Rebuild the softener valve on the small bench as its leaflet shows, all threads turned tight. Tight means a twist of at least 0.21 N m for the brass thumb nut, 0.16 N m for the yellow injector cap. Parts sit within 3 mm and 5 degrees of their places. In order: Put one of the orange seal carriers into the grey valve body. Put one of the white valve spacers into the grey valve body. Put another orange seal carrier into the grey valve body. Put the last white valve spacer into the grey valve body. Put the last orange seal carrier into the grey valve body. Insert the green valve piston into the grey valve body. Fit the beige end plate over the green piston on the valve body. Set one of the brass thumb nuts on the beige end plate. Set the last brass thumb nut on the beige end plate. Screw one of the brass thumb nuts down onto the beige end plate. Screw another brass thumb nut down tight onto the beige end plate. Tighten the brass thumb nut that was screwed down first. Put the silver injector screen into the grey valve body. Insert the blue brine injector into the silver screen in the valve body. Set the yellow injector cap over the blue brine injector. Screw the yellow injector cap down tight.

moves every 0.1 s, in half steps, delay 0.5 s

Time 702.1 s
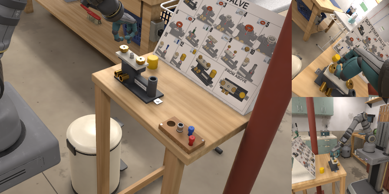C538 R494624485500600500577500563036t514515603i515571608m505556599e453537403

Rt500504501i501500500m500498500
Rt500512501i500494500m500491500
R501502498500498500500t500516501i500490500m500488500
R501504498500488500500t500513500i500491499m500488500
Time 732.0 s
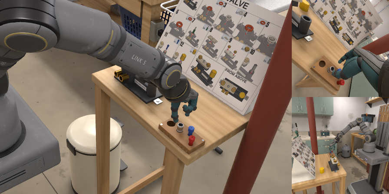C538 R536639416500600500578500563017t512519605i513560605m505536563e464548361

hold
hold
R501500503
hold
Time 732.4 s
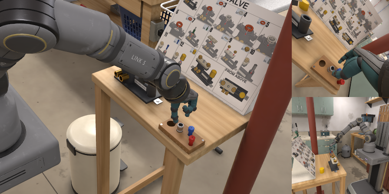C538 R536639416500600500578500563018t512519605i513560605m505536563e464548360

hold
R499500502
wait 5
R503516499
R504532500
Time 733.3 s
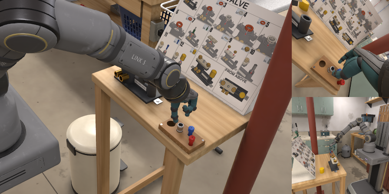C538 R535639417500600500578500563018t512519605i513560605m505536563e464548361

R504542500
R502540501
R500526500
hold
R500504500
hold
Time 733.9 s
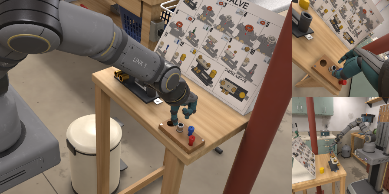C538 R536642417500600500578500563018t512519605i513560605m505536563e465548361

hold
Rt500504500i500499501
Rt500506500i500497501
Ri500496500
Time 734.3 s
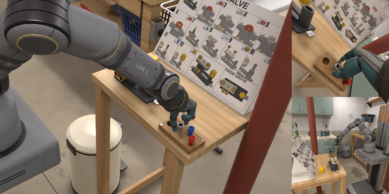C538 R536646416500600500578500563018t512519605i513560605m505536563e467550363

Rt500505500i500494500
Rt500504500i500494500
Rt500504500i500495500
Rt500505500i500494500
Rt500502499i500497499
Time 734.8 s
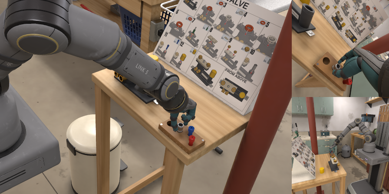C538 R536646416500600500578500563013t513522605i513559606m505536562e467550363

Rt501506498i501493498m500500498
Rt501508497i502491497m500500497
R502498501
R502488501t500509497i501491497m500500497
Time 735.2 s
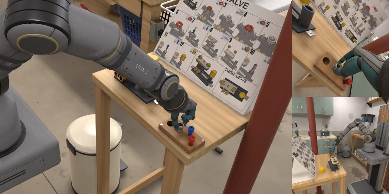C538 R536646416500600500578500563006t513526605i513553606m505536562e467550363

R498476504
R493464517m500500497
R484456534
R474454558
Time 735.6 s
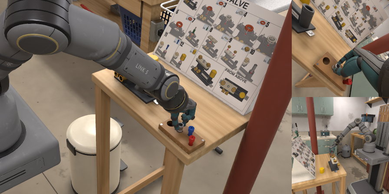C538 R536646416500600500578500563004t513527604i514552606m505537560e467550363

R464452580t501508498m500500497
R457452597
R454452606
R450454609
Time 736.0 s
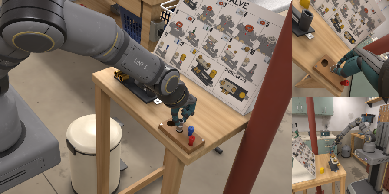C538 R535642418500600500578500563004t512527604i513551605m505537557e466549363

R450458609t501509498m500501499
R454464600
R461472588
R470484568
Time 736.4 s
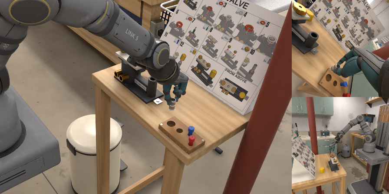C538 R529634431500600500578500563005t513527604i513551605m506537554e462542372

R479494545
R489500526
hold
hold
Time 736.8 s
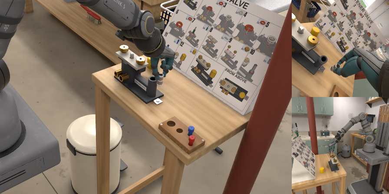C538 R521627449500600500578500563005t513527605i513551605m506538553e456537384

hold
hold
hold
R501500498
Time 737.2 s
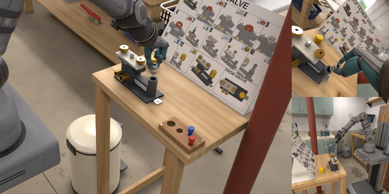C538 R517626457500600500578500563005t513527605i513551605m506538553e455536390

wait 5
R503510499
R503522499502500501500
R501534498
R500540500
R500538500
R500532500
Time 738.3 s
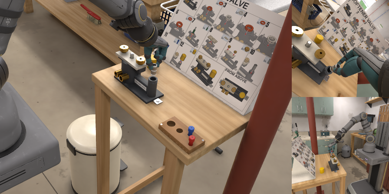C538 R517627457500600500578500563005t513527605i513551605m506538553e455536390

R501518498
R501508498
hold
hold
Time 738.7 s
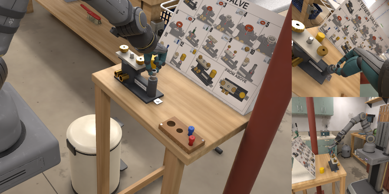C538 R517633457500600501578500563005t513527605i513551605m506538553e457537393

hold
Rt500504499i501496499
Rt500499500i500499500
Ri500501500
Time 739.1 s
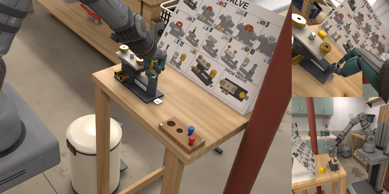C538 R517635457500600501578500563005t513527605i513551605m506538553e457538395

Rt500499500i500502500
Rt500498500i500502500
Rt500497500i500503500
Rt500494500i500506500m500500502
Rm500498504
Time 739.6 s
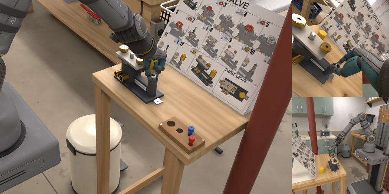C538 R517635457500600501578499563007t513526605i513552606m506538553e457538395

Rm500498506
Rm500499506
Rm500501505
hold
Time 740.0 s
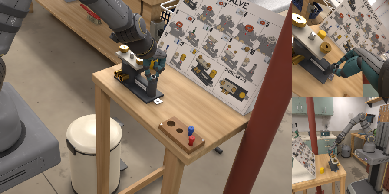C538 R517635457500600501578500563011t513523605i513555606m506538553e457538395

hold
hold
R503496497
R506488492
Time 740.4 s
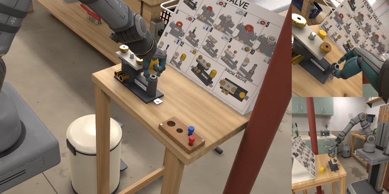C538 R517635457500600501578500563016t513519605i513560606m506536560e457538395

R514484478
R527486457
R539492432
R552498411
R559502399
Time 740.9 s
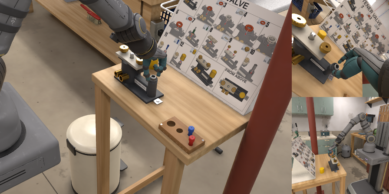C538 R518635456500600501578499563017t513519605i513560606m506537562e457538394

R563506394e531532400
R564508392
R563510390497500501500
R561512395
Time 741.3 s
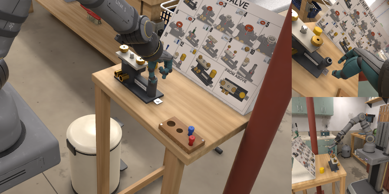C538 R523633447500600501578500563017t513519605i513560606m506537562e459538385

R554516407
R541516426500500500500
R530516448
R518514468
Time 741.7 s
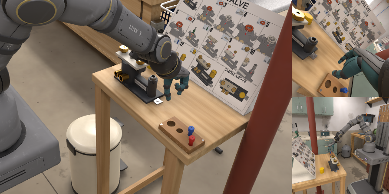C538 R534634429500600501578500563017t513519605i513560606m506537562e464545369

hold
hold
hold
hold
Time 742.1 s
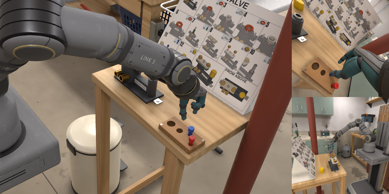C538 R542637415499600500577500563017t513519605i513560606m506537562e466552358

hold
hold
hold
R501498503
hold
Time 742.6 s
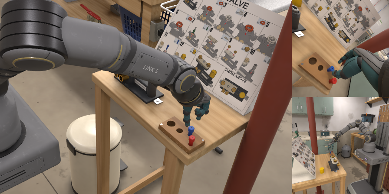C538 R543638413500600500578500563017t513519605i513560606m506537562e467553357

hold
R500500500
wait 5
R500516500
R500532500
R500542500
R502540501
R502526501
hold
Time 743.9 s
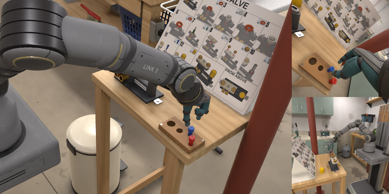C538 R543638413500600500578500563017t513519605i513560606m506537562e467553357

hold
R500500500
hold
Rt500504500i500496500
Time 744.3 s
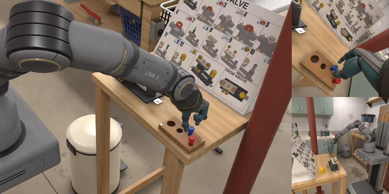C538 R543644413500600500578500563017t513519605i513560606m506537562e469555358

Rt500506500i500494500
Rt500506500i500494500
Rt500505500i500494500
Rt500505500i500494500
Rt500505500i501494500
Rt500503499i500496499
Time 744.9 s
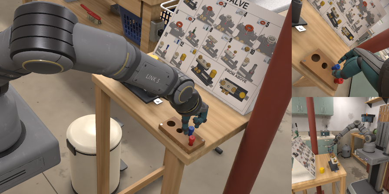C538 R543645413500600500578500563014t513521605i513558606m506537562e470555358

Rt500507497i501492497m500500499
Rt501511496i502489496m500500497
Rt501512496
R500498500t501512496i502489496m500500497
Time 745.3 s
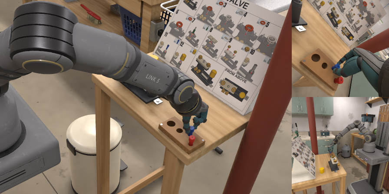C538 R543645413500600500578500563006t513526605i513552606m506537562e470555358

R500486500t501509498i501492498m500500497
R498472504t501505499i500495498
R490460520m500500497
R476454542
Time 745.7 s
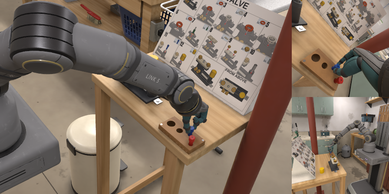C538 R543645413500600500578500563005t513527604i513550606m506537560e470555358

R460452570m500500499
R449448591
R441448605e468446571
R437450610e466450572
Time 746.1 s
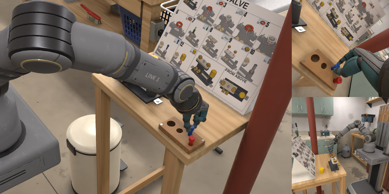C538 R543643413500600500578500563005t513527605i513551606m506537557e468553358

R434454611t500507498i501493498e463458573
R434456611t500508498i501492498e463464573
R438460607t501509497i502491497m500500499e466472566
R445468596t501510497i501490497m500500498e473480556
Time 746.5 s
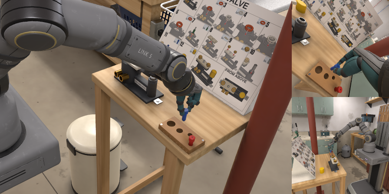C538 R536634425500600500578500563005t513527605i513551605m506537556e464544368

R459480574t502511497i502489497e482488542
R472492551t502512497e491494531
R486498529t501508498i501492498m500501499e497498518
Rt500505499i500494498e499500508
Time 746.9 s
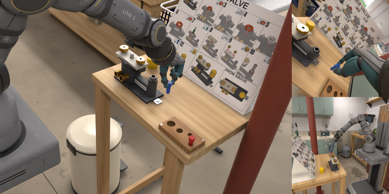C538 R525626444500600500578500563005t513527605i513551605m506537556e457538380

Rm500500501
Ri501494498m500499502
hold
hold
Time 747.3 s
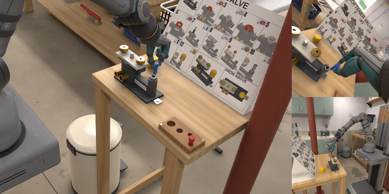C538 R518623456500600500578500563004t513528604i513551606m506537554e455536387

hold
hold
R501500498
hold
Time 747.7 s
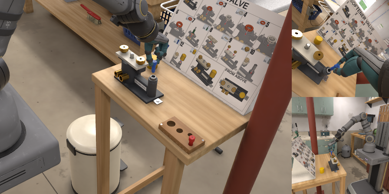C538 R517623457500600500578500563005t513527605i513551606m506537555e455536387

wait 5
R502508501
R502518501
R502528501
R503532499
R501534498
R500534500
R500530500
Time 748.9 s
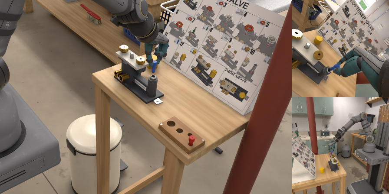C538 R517624457500600500578500563005t513527605i513551606m506537555e455537387

R500524500
R500514500
hold
hold
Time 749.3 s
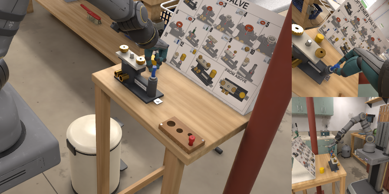C538 R518629457500600500578500563005t513527605i513551606m506537555e457538390

hold
R503500499t500505499i500496499m500500501
Rt500502500i500499500
Rt500499500i500501500m500500499
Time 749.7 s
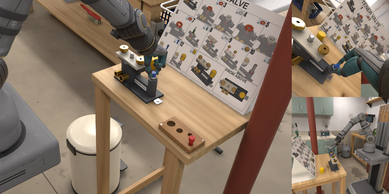C538 R517633457500600500578500563005t513527605i513551606m506537555e458538392

Ri500501500m500500499
Rt500498500i500502500
Rt500497500i500502500
Rt500495500i500505500m500500501
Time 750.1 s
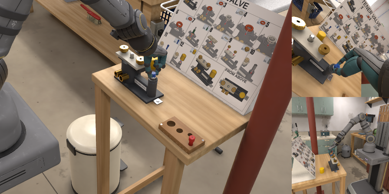C538 R518633457500600500578500563005t513527605i513551606m506537556e458538392

Rt500490499i500510499m500500504
Rt500486499i500514499
Rt500488500i500513500m499500505
Rt500492500i500508500m499500504
hold
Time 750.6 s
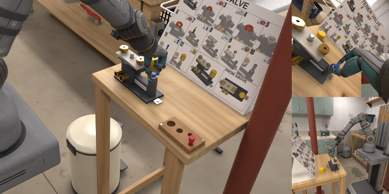C538 R518633457500600500578500563010t513524605i513554606m506537555e458538392

hold
Rm500500501
hold
hold
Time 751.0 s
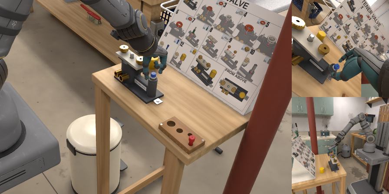C538 R518633457500600500578500563030t512510605i513569605m505537560e458538392

R500498500
R500488500
R500474504
R503460525
R503452551
R504458584
R503472607e534526544
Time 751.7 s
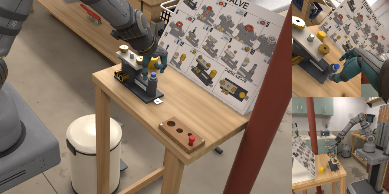C538 R518633457500600500578500563034t512508604i513570605m505537562e458538392

R503490623501500498500e542538561
R504508625501500498500
R505526623
R504542616
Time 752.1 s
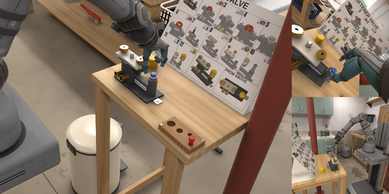C538 R518628460500600500578500563034t512508604i513570605m505537562e458538391

R502558598
R503566575
R503560545
R503548523
